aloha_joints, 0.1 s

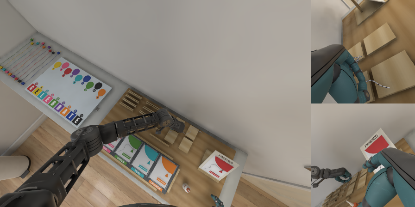R joints -37 55 -81 87 62 99 48, -23 -252 145, 63 76 -13, 77 -64 -1, 96, tips 16 -12 123, 24 106 124, 6 106 126, -10 40 66. L joints 38 10 -83 75 61 -47 -53, 368 -122 44, 16 2 -99, 31 95 7, 0, tips 18 -38 105, 19 -51 107, 6 -44 66, -10 -41 58. Torso joints 676. Base. Head 3 69. Camera 216 2 874, 36 2 -93, 4 -100 0
[0.663, 0.173, -1.443, 1.317, 1.067, -0.812, -0.928, 0.00, 0.018, -0.038, 0.105, 0.019, -0.051, 0.107, 0.006, -0.044, 0.066, -0.010, -0.041, 0.058, -0.646, 0.951, -1.418, 1.521, 1.087, 1.734, 0.842, 1.00, 0.016, -0.012, 0.123, 0.024, 0.106, 0.124, 0.006, 0.106, 0.126, -0.010, 0.040, 0.066, 0.676, 0.000, 0.000, 0.000, 0.045, 1.202]

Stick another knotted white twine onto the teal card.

[0.605, 0.357, -1.442, 1.568, 0.993, -0.818, -0.798, 0.00, 0.018, -0.040, 0.105, 0.020, -0.049, 0.106, 0.006, -0.045, 0.065, -0.010, -0.041, 0.059, -0.646, 0.952, -1.417, 1.522, 1.087, 1.734, 0.842, 1.00, 0.015, -0.012, 0.123, 0.024, 0.106, 0.124, 0.006, 0.106, 0.125, -0.010, 0.040, 0.065, 0.676, 0.000, 0.000, 0.000, 0.043, 1.201]
